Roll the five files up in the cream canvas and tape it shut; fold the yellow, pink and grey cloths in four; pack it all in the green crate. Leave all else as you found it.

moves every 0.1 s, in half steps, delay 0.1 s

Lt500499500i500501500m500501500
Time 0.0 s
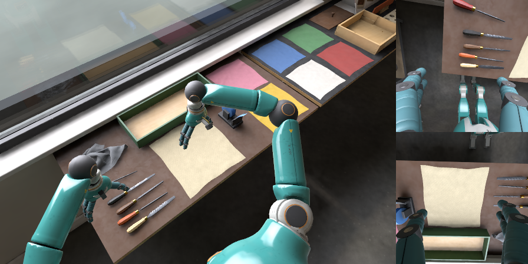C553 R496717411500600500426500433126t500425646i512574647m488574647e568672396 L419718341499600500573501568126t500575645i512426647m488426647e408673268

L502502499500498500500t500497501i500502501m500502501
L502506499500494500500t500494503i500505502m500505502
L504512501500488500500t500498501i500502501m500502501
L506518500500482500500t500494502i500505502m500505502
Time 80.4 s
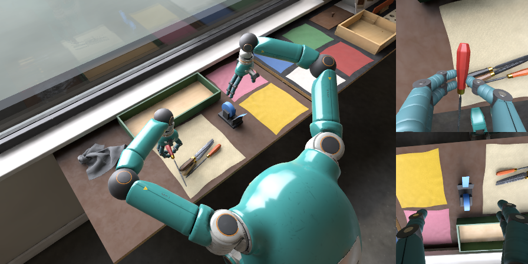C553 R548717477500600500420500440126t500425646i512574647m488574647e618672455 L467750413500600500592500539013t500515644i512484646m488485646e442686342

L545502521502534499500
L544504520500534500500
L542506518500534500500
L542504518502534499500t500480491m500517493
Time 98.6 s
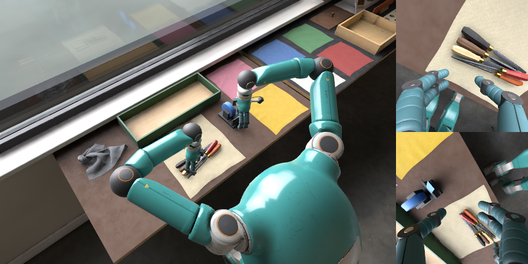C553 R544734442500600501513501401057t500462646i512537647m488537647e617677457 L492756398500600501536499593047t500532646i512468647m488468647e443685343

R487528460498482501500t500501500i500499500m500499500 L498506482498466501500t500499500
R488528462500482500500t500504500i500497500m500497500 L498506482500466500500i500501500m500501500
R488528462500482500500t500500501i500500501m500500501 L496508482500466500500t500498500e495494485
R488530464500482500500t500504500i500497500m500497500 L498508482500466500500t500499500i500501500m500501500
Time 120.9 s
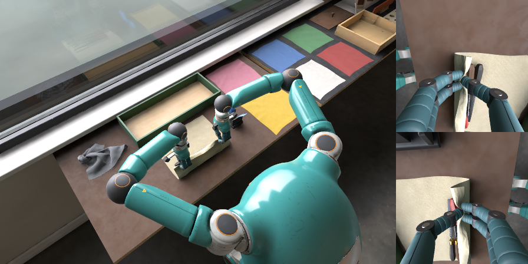C553 R522760437501600500561500421000t500494642i512507644m488506644e593692459 L478760403500600500439500579000t500506642i512494644m488494645e440688338

R483518520 L483518520
R485518518 L485520519
R488520514 L488518516
R491516511 L491516511
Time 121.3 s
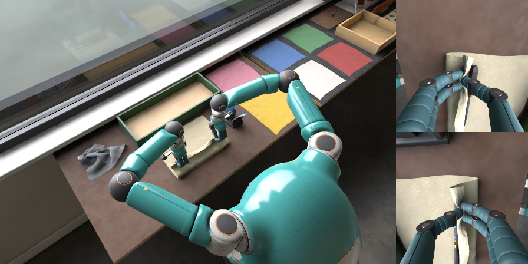C553 R519764441501600500561500421000t500494642i512507644m488506644e590694459 L475764408500600500439500580000t500506642i512494644m488494645e441690341

R493512511 L492512509
R494510508 L494510508
R496508506 L496508506
R497506503 L497506503
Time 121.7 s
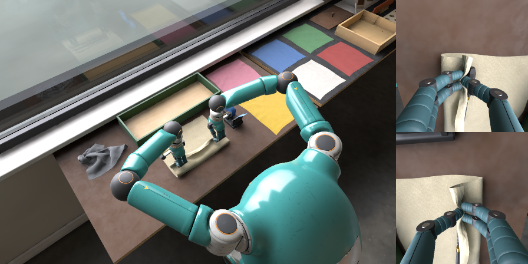C553 R517766443500600500561500421000t500494642i512507644m488506644e589696459 L473766410500600500439500579000t500506642i512494644m488494645e441692343

hold
hold
hold
L501500502
R499500503 L497502505
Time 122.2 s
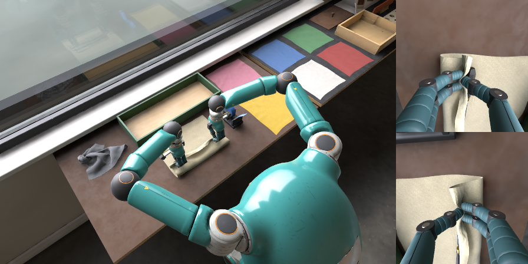C553 R517767443500600500561500421000t500494642i512507644m488506644e589696459 L473767410500600500439500579000t500506642i512494644m488494645e441693343

L496502506
R499502503 L494502506
R497502503 L494502508
R497502503 L494504508
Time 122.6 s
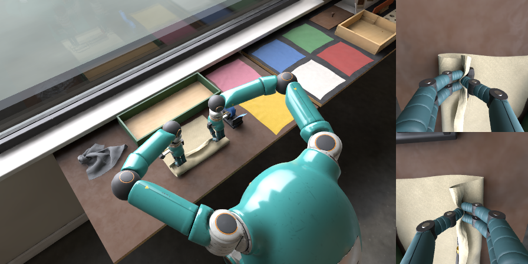C553 R517767444500600500561500421000t500494642i512507644m488506644e589696459 L472767411500600500439500579000t500506642i512494644m488494645e442693343

R497502503 L494504508
R497502505 L494504508
R497504505 L494506506
R497504503 L494506506
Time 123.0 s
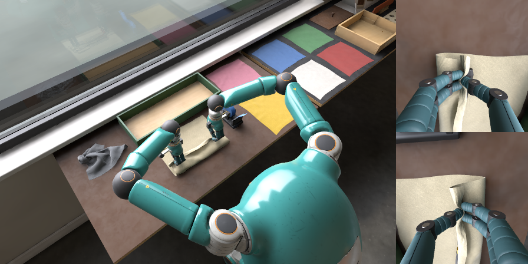C553 R516767445500600500561500421000t500494642i512507644m488506644e588697459 L471768413500600500439500579000t500506642i512494644m488494645e442694345

R497502503 L496506506
R497502503
L498502501
R500500500
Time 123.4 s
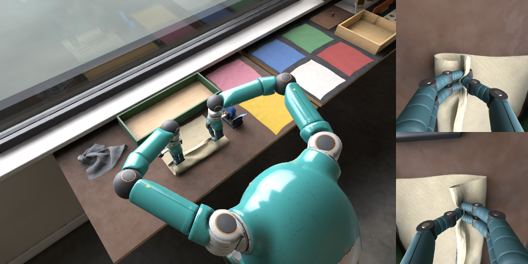C553 R516768445500600500561500421000t500494642i512507644m488506644e588697459 L470769414500600500439500580000t500506642i512494644m488494645e442694345

hold
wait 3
R499500503
Rt500510496i500491497m500491497 L499500503t500490496i500509497m500509496
R498498501t500499500i500501500m500501500 Lt500501501i500499500m500499500
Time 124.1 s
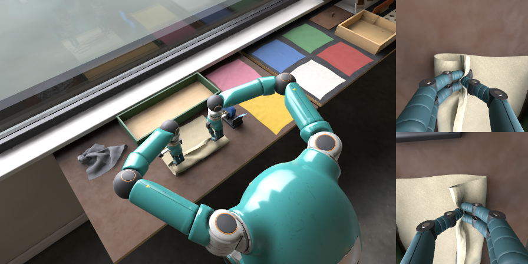C553 R516768445500600500561500421000t500494642i512507644m488506644e588697459 L470769414500600500439500580000t500506642i512494644m488494645e442695345

R498498501t500492503i500506502m500507502 L499498503t500508503i500493502m500493502
R499498503t500489503i500509502m500509502 Lt500510503i500491502m500491501
R499498503t500489503i500509502m500509502 L499498503t500511502i500490501m500490501
Rt500494501 L499498503t500505501i500495500m500495500
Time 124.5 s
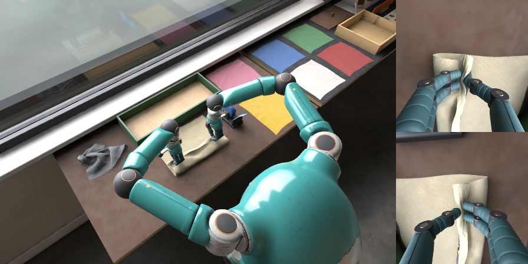C553 R515768446500600500561500421007t500487645i512511646m488512646e587697459 L469769414500600500439500579007t500512645i512489646m488489646e442694345

R500498500t500496500i500505500m500505500 L499496503t500505500i500495500m500495500
R500496500t500497500 Lt500504500i500496500m500496500
Rt500496500i500505500m500505500 L500496500t500505500i500495500m500495500
R498496501 L500496500i500496500m500496500
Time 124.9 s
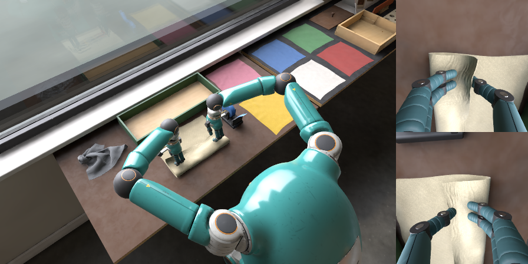C553 R515767446500600500561500421021t500480645i512518647m488518647e587697459 L469768415500600500439500579021t500520645i512482646m488482646e442694346

R500494500t500495500i500505500m500505500 L500492500t500504500i500495500m500495500
R499490498 L500490500t500504500i500496500
R499488498t500495500i500505500m500505500 L503488501t500505500i500495500m500495500
R499488498 L504488501
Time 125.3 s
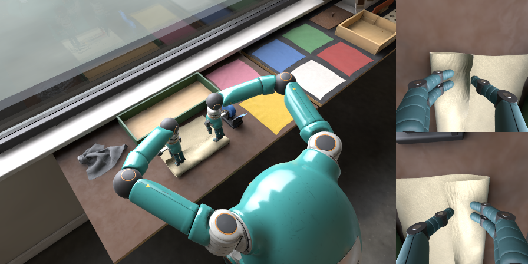C553 R515766446500600500561500421031t500475646i512523647m488523647e587696459 L469767415500600500439500579031t500525646i512476646m488476647e442694345

R499488496t500495500i500505500m500505500 L504486501t500505500i500495500m500495500
R499488496 L504486501
R498490494t500495500i500505500m500505500 L504488501t500505500i500495500m500495500
R498492494t500497500 L506492500
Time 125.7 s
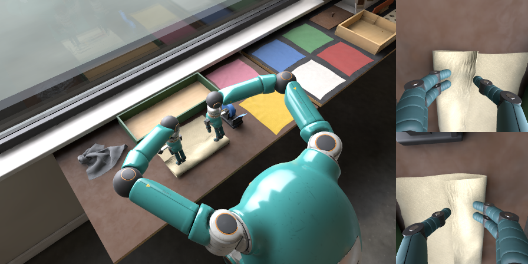C553 R515763445500600500561500421041t500470646i512528647m488529647e587695458 L470764415500600500439500579042t500530646i512471647m488471647e443692346

R498496494t500495500i500505500m500505500 L506494498t500505500i500495500m500495500
R499498496t500497500 L504496499
R499498496t500495500i500505500m500505500 L504498499t500505500i500495500m500495500
R498498494 L504498501i500496500
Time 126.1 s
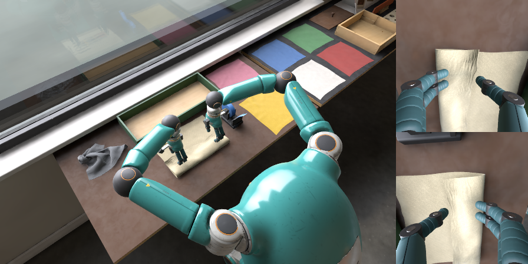C553 R514762444500600500561500421051t500465646i512533647m488533647e587694458 L471762415500600500439500579052t500535646i512466647m488466647e443691346

R499500492t500496500i500504500m500504500 L506498500t500505500i500494500m500495500
R499500492t500497500i500504500m500504500 L506498498i500496500
R498500494t500496500i500504500m500504500 L505500496t500505500i500495500m500494500
R498498494t500496500i500504500m500504500 L503500497m500496500
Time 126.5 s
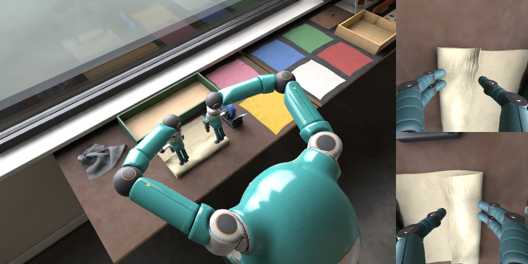C553 R514762442500600500561500421059t500461646i512538647m488538647e586694458 L473762415500600500439500580062t500540646i512461647m488462647e443691346

R499498492t500496500i500504500m500504500 L506500498t500505500i500495500m500494500
R499500490t500496500i500504500m500504500 L508498498m500496500
R499500490t500496500i500504500m500504500 L508498498t500505500i500494500m500495500
R497500490t500496500i500504500m500504500 L505498496i500496500
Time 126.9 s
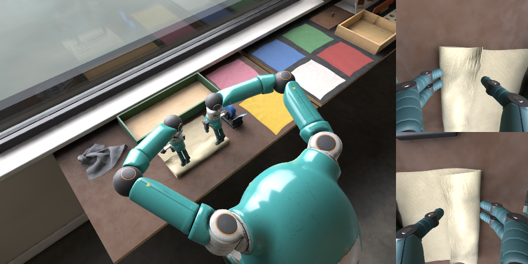C553 R514761441500600500561500421068t500457646i512542647m488542647e586694458 L474762414500600500439500579072t500545646i512456647m488456647e443691346

R497500490t500496500i500504500m500504500 L505500496t500505500i500494500m500495500
R499500490t500496500i500504500m500504500 L508500498i500496500
R499500492t500497500 L508500498t500505500i500495500m500495500
R499500492t500497500i500503500m500503500 L508500498i500497500
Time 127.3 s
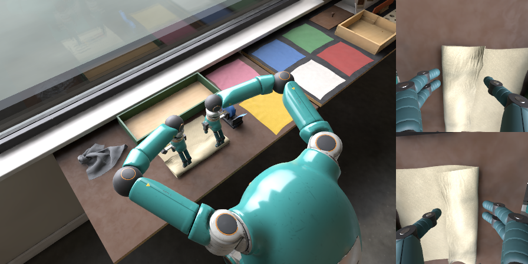C553 R513761439500600500561500421078t500452646i512547647m488547647e585694458 L475761413500600500439500579082t500550646i512450647m488451647e443691346

R499500492 L505500496t500504500i500497500m500496500
L503500497i500498500
R499500498
hold
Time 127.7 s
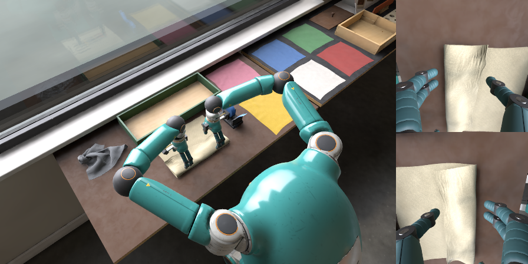C553 R513761437500600500561500421083t500449646i512549647m488549647e584694457 L476761413500600500439500579091t500555646i512447647m488447647e443691346

hold
R501506497 L504506499t500499500m500501500
R501512496t500502500 L507514496t500498500i500502500m500502500
R501518496t500506500i500498500m500497500 L508522493t500495500e501500502
R501522496t500503500 L508524491t500497500i500503500m500503500e500502500
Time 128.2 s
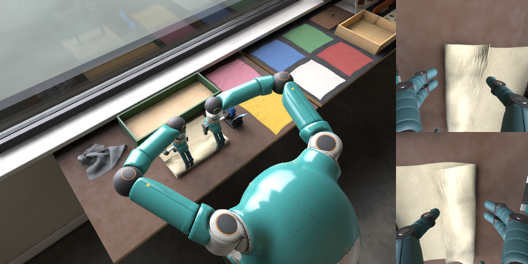C553 R513763436500600500561500421083t500450646i512549647m488549647e584695457 L477763412500600500439500579090t500554646i512447647m488447647e443691346

R503522495t500502500i500499500m500498500 L506520494t500497500
R501518497t500507500i500495500m500495500 L505520496t500493500i500506500m500506500
R500514500t500499500i500498500m500499500 L502516499t500501500i500501500m500501500
R500512500t500501500i500497500m500497500 L500512500t500501500i500502500m500502500
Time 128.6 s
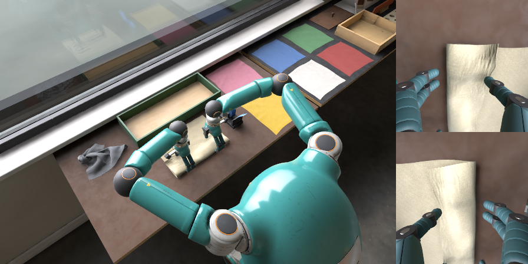C553 R513767436500600500561500421075t500455646i512547647m488546647e584697457 L478768411500600500439500579082t500549646i512450647m488450647e443693346

R500510500t500496500i500501500m500501500 L498508501i500499500m500499500
R500510500 L498508501t500502500i500498500m500498500
R500510500 L499508503t500503500i500496500m500497500
R500508500m500501500 L499510503t500504500i500496500m500496500
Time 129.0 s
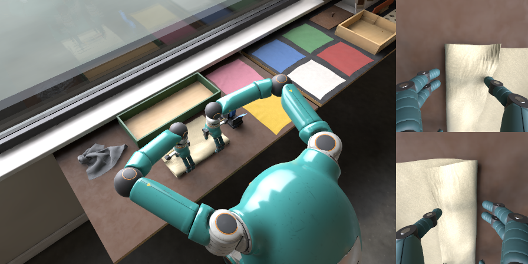C553 R513769436500600500561500421075t500453646i512546647m488545647e583698458 L478770411500600500439500579082t500550646i512451647m488451647e443694346

R500508500 L499510503
R500508500 L499508503t500503500i500498500m500497500
R500508500 L498508501
R500508500 L500508500t500502500i500498500
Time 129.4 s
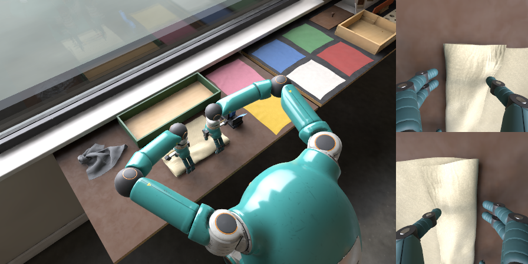C553 R514771436500600500561500421076t500452646i512546647m488546647e583699458 L478772412500600500439500579090t500555646i512447647m488447647e443695347

R500508500 L500508500
R500508500 L500510500
R500508500 L500508500
R500506500 L500508500
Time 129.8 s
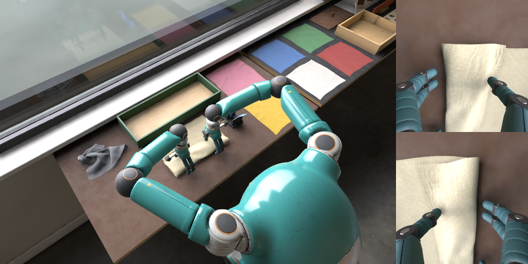C553 R513773436500600500561500421076t500452646i512546647m488546647e583700457 L478773412500600501439500580094t500557646i512446647m488446647e443696347

R500504500 Lt500498500
L499504498
R500502500
Lt500498500
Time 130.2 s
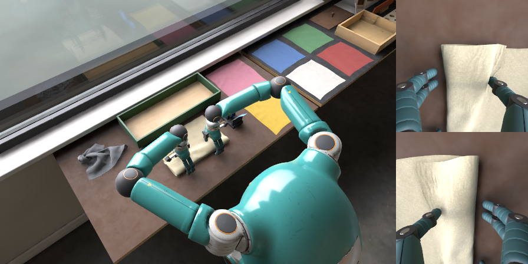C553 R513774436500600500561500421076t500452646i512546647m488546647e583701457 L478774412500600501439500580094t500557645i512446647m488446647e443696347

L500502500t500497500
hold
Rt500501500 Lt500498500
Lt500495500i500503500m500503500
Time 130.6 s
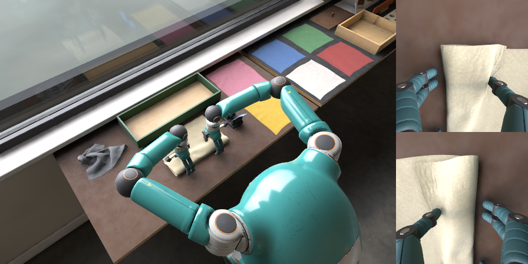C553 R513774436500600500561500421076t500452646i512546647m488546647e583701457 L478774412500600501439500580093t500556645i512446647m488446647e443696347

Rt500500499 Lt500497500m500502500
R499500503t500504500i500498500m500497500 L499500503t500495501m500503500
Rt500502500m500498500 Lt500497501i500503500m500503500
Rt500503500i500497500m500497500 Li500502500m500502500
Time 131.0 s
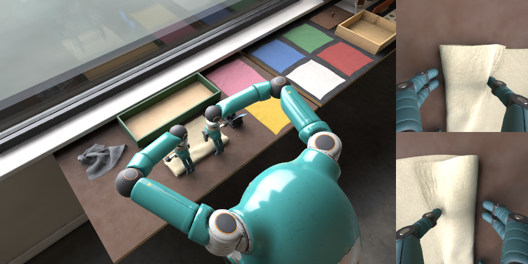C553 R513774436500600500561500421075t500453645i512546647m488546647e583701457 L478774412500600500439500579088t500554645i512448647m488448647e443696347

R498502501t500501500m500499500 L498502501t500493500i500506500m500505500
Rt500504500i500498500m500497500 Lt500499500i500501500m500501500
Rt500499500i500500499m500500499 L500502500t500494500i500504500m500505500
Rt500501500m500500499 Lt500498500i500501500m500501500
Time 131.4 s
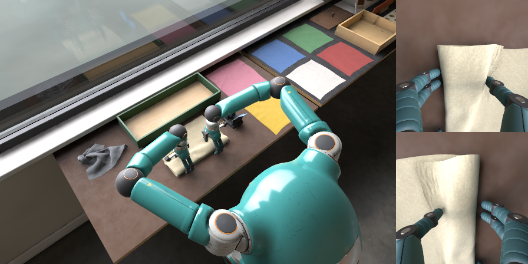C553 R513774436500600500561500421070t500456645i512543647m488543647e583701457 L477774412500600501439500579082t500551646i512452647m488452647e443696347

Ri500499500m500501500 Li500502500m500502500
Rt500501500m500499500 L500500500t500494500i500505500m500504500
Rt500504500i500497500m500496500 Lt500499500i500501500m500501500
Rt500502500i500498500m500498500 Lt500494500i500504500m500504500
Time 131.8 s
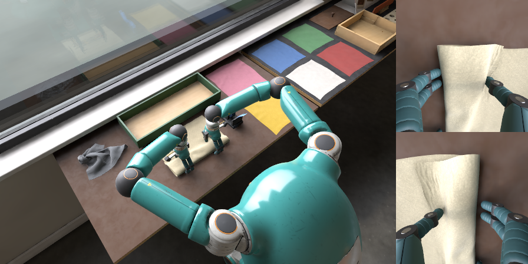C553 R513774436500600500561500421069t500456645i512543647m488543646e583701457 L477774412500600501439500579078t500550646i512454647m488454647e443696347

Rt500504500i500497500m500497500 Lt500490500i500507500m500507500
Rt500501500i500499500m500500501 Lt500488499i500508499m500508499
Rt500504500i500497500m500497500 Lt500488499i500509499m500508499
Rt500503500i500497500m500497500 L501502497t500487499i500510499m500509499
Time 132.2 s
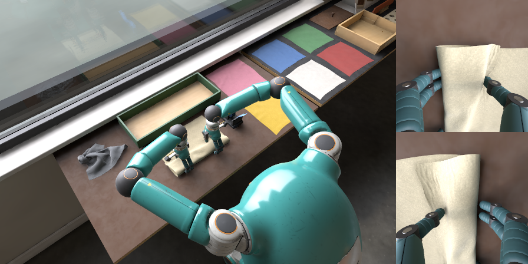C553 R513774436500600500561500421064t500459645i512540647m488540646e583701457 L477774412500600500439500579071t500546645i512457647m488458647e443696347

Rt500504500i500497500m500497500 L501502497
R501500497i500497500m500497500 L501502497t500486499i500511499m500510499
R503502497t500503500 L503502497t500485499m500511499
R503502497t500507499i500495500m500495500 L503502495i500512499
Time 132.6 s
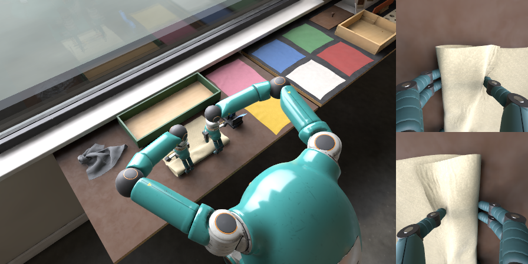C553 R513774436500600500561500421058t500462646i512537647m488537647e583701457 L478774412500600501439500580070t500545645i512458646m488458646e443696347

R503500497t500502500i500499500m500499500 L503502495
R503500497t500507499i500495499m500495499 L503502495
Rt500512498i500491499m500491499 L503502495m500511499
Rt500513497i500490498m500490498 L503502497
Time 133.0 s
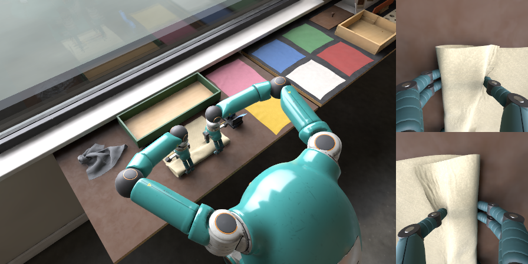C553 R514774435500600500561500421054t500464645i512535646m488535646e583701457 L478774411500600501439499580070t500545645i512458646m488459646e443696347

R502500499t500511498i500492499m500491499 Lt500484499
Rt500507499i500495499m500494499
R500502500t500505500i500497500m500496500
R500502500t500503500i500498500m500497500
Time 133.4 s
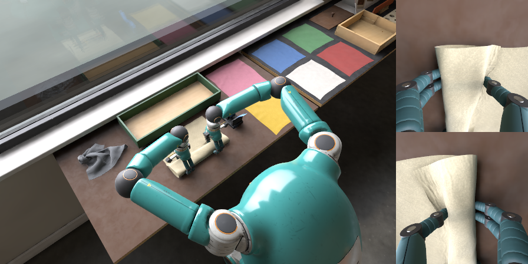C553 R514774435500600500561500421044t500469645i512529646m488530646e583701458 L479774411500600501439499580070t500545645i512457647m488459646e443696347

Rt500502500i500499500m500498500
Rm500498500 L501502497
R501502497t500501500i500500501m500499500 L501500497
R503500497e500492500 L503500497
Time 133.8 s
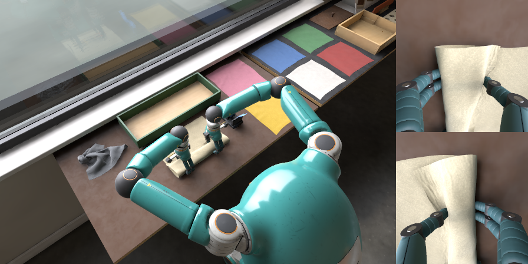C553 R514774435500600500561500421045t500468645i512530646m488531646e583701458 L479774411500600501439499580070t500546645i512457647m488459646e443696347

R505500496t500501500 L504500494
R506500492m500499500 L506500492
R508500491 L508500491
R509500489t500501500 L508500491
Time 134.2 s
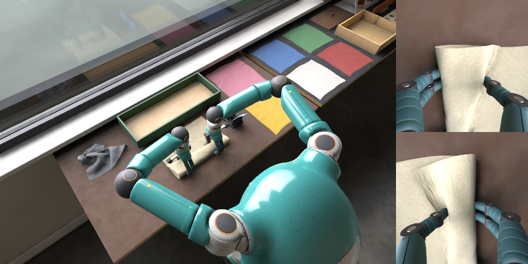C553 R515774434500600500561500421046t500467645i512530647m488531646e584700458 L479774410500600501439500580070t500546645i512457647m488459646e443696346

R509500489 L509500489
R510500486 L510500486
R512500484m500499500 L510500486
R513500483i500501500 L510500486
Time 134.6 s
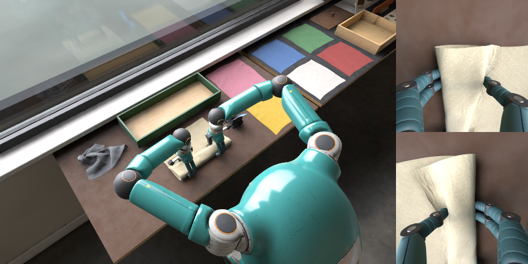C553 R517774431500600500561500421046t500467646i512530647m488531646e585700458 L481774407500600501439500579070t500545645i512457647m488459646e442696345

R513500483 L512500486
R513500483 L512500484
R513500483 L512500486
R512500486 L511500488
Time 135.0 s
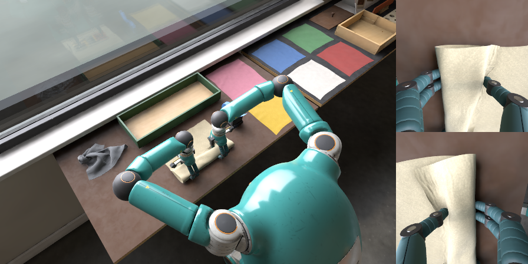C553 R520774428500600500561500421047t500467646i512531647m488531646e586700458 L484774404500600501440499580070t500545645i512457647m488459646e442696344

R509500489 L508500491
L503500495
R501500497
hold
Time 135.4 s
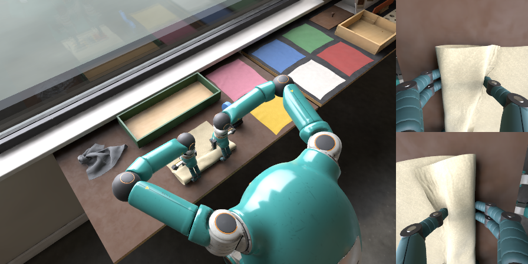C553 R521774425500600500561500421047t500466646i512531647m488531646e586700458 L485774402500600501440499580070t500545645i512457647m488459646e441696343

hold
Lt500478497i500517498m500516498
Rt500501500i500501500m500501500 Lt500475496i500519498m500518498
Rt500499500i500502500m500502500 Lm500519498
Ri500503500m500502500 Lt500475496
Rm500502500
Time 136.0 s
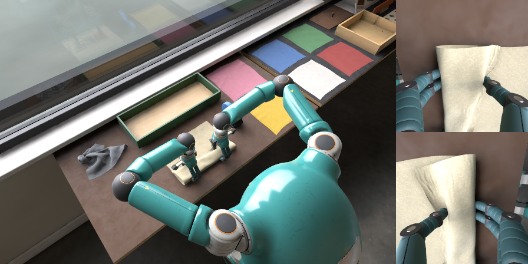C553 R521774425500600500561500421049t500466646i512532647m488532646e586700458 L485774402500600501440500580070t500545645i512457647m488459646e441696343

hold
Rt500499500i500502500m500502500 Lt500479497i500517498m500516498
Lt500481498i500515499m500514499
Rt500497499i500503500m500502500 Lt500483498i500513499m500513499
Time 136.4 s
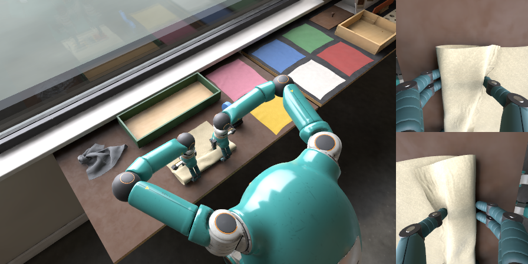C553 R521774425500600500561500421052t500464646i512534647m488534646e586700458 L485774402500600501440500580070t500545645i512458647m488458647e441696343

Ri500502500m500502500 Lt500489499i500508499m500507499
Rt500496499i500503500m500503500 L500498500t500499500i500499500m500499500
Lt500502500i500497500m500496500
Rt500499500 Li500497500m500496500
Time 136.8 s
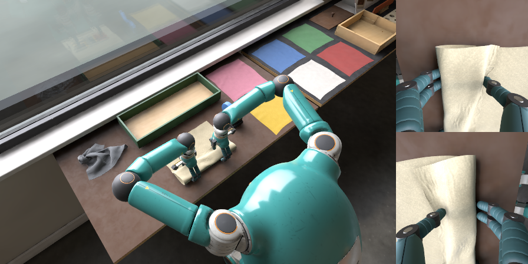C553 R521774425500600500561500421058t500461645i512536647m488536646e586700458 L485774402500600501439500580071t500545645i512457647m488457647e441696343

Rt500501501 Lt500502500
R500498500t500499501i500503500m500503500 L500498500t500504500i500496500m500496500
R500494500 L500496500t500503500i500497500
R500490500t500497500i500504500m500504500 L500492500t500504500i500495500m500495500
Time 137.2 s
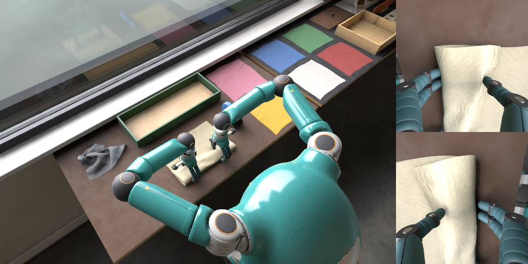C553 R522774425500600500561500421061t500460645i512538647m488538646e586700458 L485774402500600501439500579077t500548645i512454647m488453647e441695343

R500486500 L500486500
R500482500t500497500i500503500m500503500 L500480500t500503500i500497500m500497500
R500476500 L500476500e501478497
R499470503t500499500 L499470503e501474496
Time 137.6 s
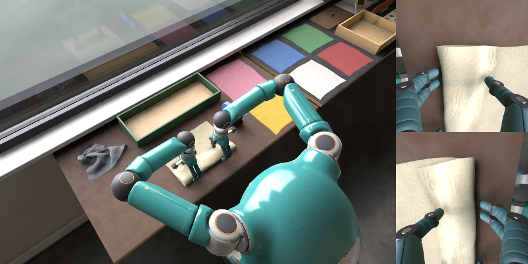C553 R522771425500600500561500421067t500457646i512542647m488542646e587698458 L485771402500600500439500579086t500552645i512449647m488449647e441694343

R497462503 L497464503e501482496
R496464506t500501500i500499500m500499500 L495466504t500499500i500501500m500501500e501484496
R494476508 L494476506
R492488513t500502500m500498500 L491486511t500497500
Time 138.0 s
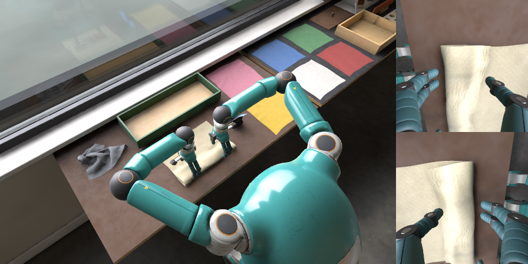C553 R521763426500600500561500421069t500456646i512543647m488543646e587694458 L485764402500600501439500579087t500553645i512449647m488449647e441689342

R486492521t500506500i500495500m500495500 L484492516t500492500i500504500m500504500
R482494529t500501500i500499500m500499500 L479494521t500496500i500505500m500505500
R478496536t500507499i500494499m500494500 L475496527t500498500
R476498543t500503500i500497500m500497500 L470498531t500499500i500505500m500505500
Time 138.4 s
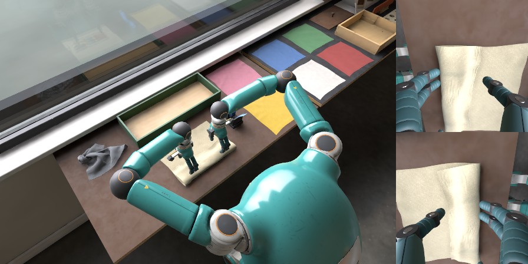C553 R518761430500600500561500421063t500460646i512540647m488540646e587694458 L482761406500600500439500579078t500547645i512452647m488452647e442689343

R476498550t500505500i500496500m500496500e491496497 L467498534
R474498550t500502500i500497500 L465498536t500498500i500505500m500505500
R472498551t500504500i500497500m500497500 L465498536t500497500i500504500m500504500
R473500548t500502500i500497500m500497500 L467500536t500497500i500505500m500505500
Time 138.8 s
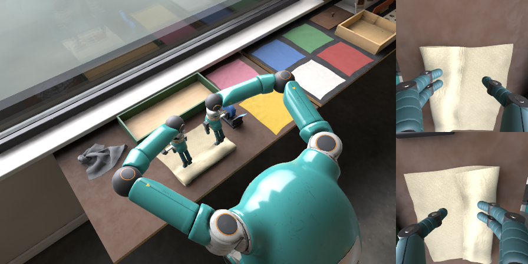C553 R513761441500600500561500421054t500464645i512536646m488536646e585693458 L475761413501600500439500579072t500546645i512457647m488457647e443690345

R477500545t500504500i500497500m500497500 L469500533t500495500i500504500m500504500
R477502541t500502500i500497500m500497500 L470500531t500495500i500505500m500505500
R479504538500500500500t500504500 L474504529500500500500t500495500i500504500m500505500
R478506536497500499500t500507498i500494499m500494499 L474508529497500499500t500495500i500505500m500505500
